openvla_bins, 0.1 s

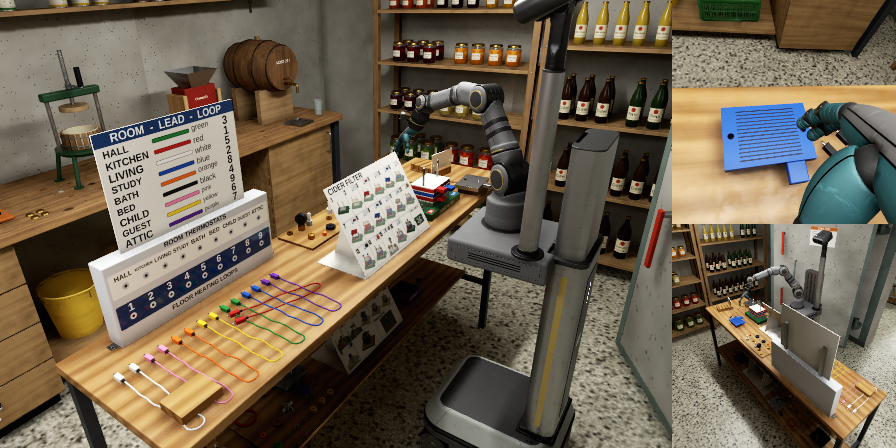R 253 -271 1959, -23 97 0, -25 -6 97, 81, tips 12 -26 94, 18 104 94, 3 105 95. Base. Camera 823, -4 -90 -44

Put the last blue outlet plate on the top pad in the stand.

119 136 145 143 110 116 255 128 128 128 128 128 128 128 128 128 128 128 128
